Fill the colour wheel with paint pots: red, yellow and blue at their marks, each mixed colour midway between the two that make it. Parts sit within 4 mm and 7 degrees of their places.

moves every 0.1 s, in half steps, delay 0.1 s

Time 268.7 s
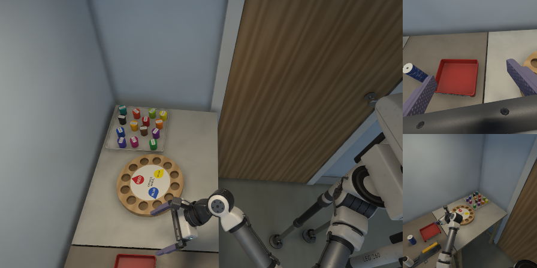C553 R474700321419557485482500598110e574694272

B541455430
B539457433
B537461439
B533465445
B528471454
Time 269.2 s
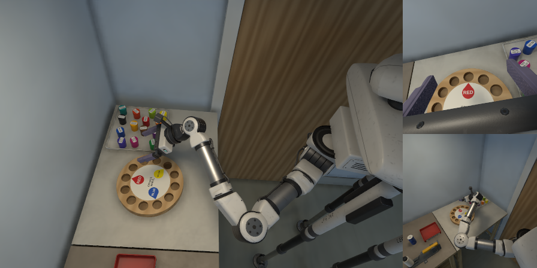C553 R457700397418557504505500600110e544694323

B521478464
B515485476
B507493488
hold
hold
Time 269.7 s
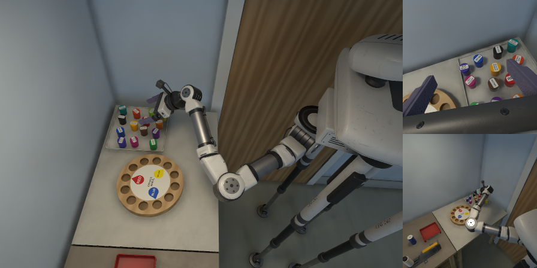C553 R456700428419558512515500599110e537694342

hold
hold
hold
hold
hold
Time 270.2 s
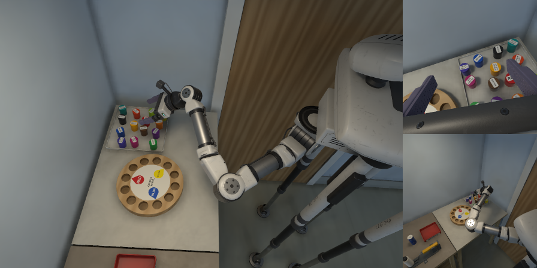C553 R456700427419557512515500599110e537694341

E511503
E537510
E572520
E605529
E627534
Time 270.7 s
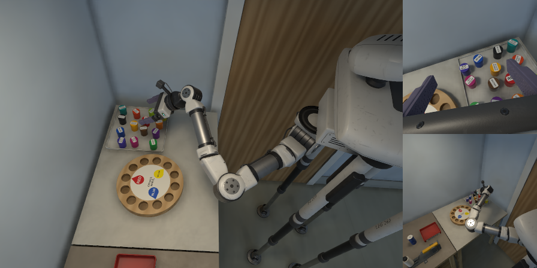C553 R456700427419557512515500599110e537694341

E632536
E620532
E592525
hold
hold
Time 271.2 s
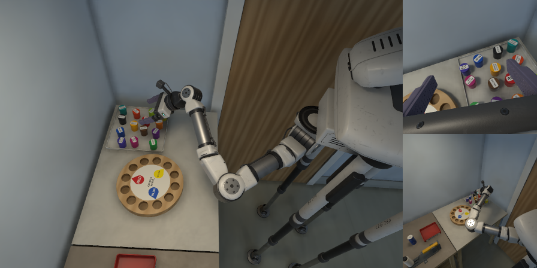C553 R456700427419557512515500599110e537694341

hold
hold
hold
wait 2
R497506515500500500460
R494512532500500500460
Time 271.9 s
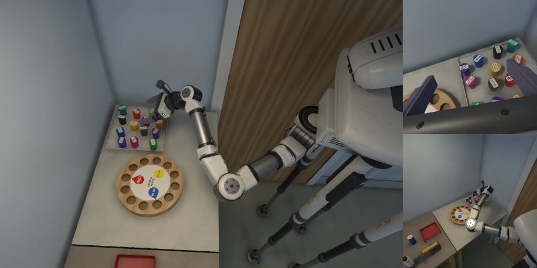C553 R455700428419557512515500599110e537694342

R492524552500500500460
R488532567500502500460
R486546578500502498460
R485556582500502498470
R488568576
